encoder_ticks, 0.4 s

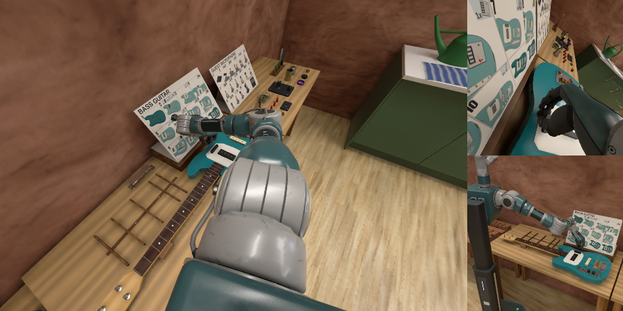R joints 1 64 -14 79 31 -87 116, 358 -611 105, 0 1 -100, -39 -92 -1, 10, tips 15 35 123, 24 61 125, 6 59 125, -10 42 56, -22 42 51. Torso joints 857. Base. Head -74 53. Camera 72 -78 770, 16 -58 -80, -96 -27 0
2054,2777,1884,2952,2405,1052,3362,10,15,35,123,24,61,125,6,59,125,-10,42,56,-22,42,51,857,0,0,2048,1201,2648

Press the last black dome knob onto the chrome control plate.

1983,2782,1985,2870,2479,979,3494,0,16,46,120,22,55,123,6,54,122,-10,42,57,-21,41,51,857,0,0,2048,1201,2648
